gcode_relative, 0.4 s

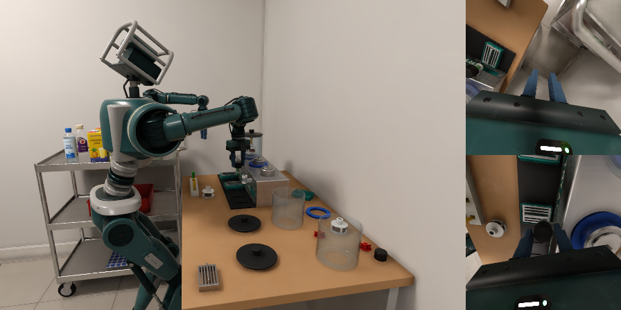R 481 -34 132, 0 1 -100, 100 -2 0, 41. L 458 314 212, -1 0 -100, 1 100 0, 22. Base. Camera -182 -1109 504, 49 83 -25, 86 -51 0

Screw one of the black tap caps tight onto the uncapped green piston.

T1 G91 G1 X-0.5 Y0.2 Z-0.4 A-0.5 B-0.3 C45.1 S41.3
